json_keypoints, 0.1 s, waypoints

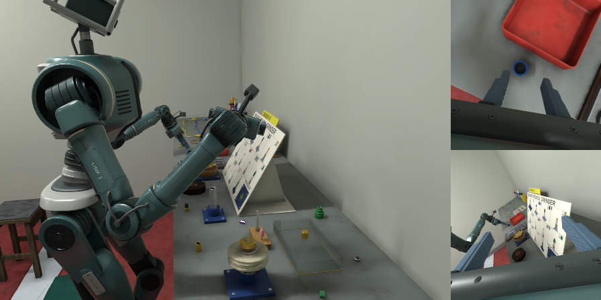R 450 -172 1142, 22 97 -10, 93 -24 -28, 110. L 254 662 854, 48 16 -86, 34 -94 1, 50. Base. Camera 356 -1069 1320, 6 96 -28, 100 -7 -3
{"right": {"points": [424.0, -288.9, 1154.1, 390.0, -156.9, 1160.2, 510.8, -188.0, 1123.8]}, "left": {"points": [196.2, 642.3, 958.0, 265.4, 628.7, 854.7, 241.7, 695.0, 854.1]}, "base": [0.0, 0.0, 0.000]}

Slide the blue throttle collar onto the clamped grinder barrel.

{"right": {"points": [424.2, -288.7, 1153.6, 390.2, -156.7, 1159.7, 511.0, -187.8, 1123.3]}, "left": {"points": [205.0, 655.9, 944.5, 274.3, 641.9, 841.1, 250.2, 709.1, 840.5]}, "base": [-0.5, -0.1, 0.000]}
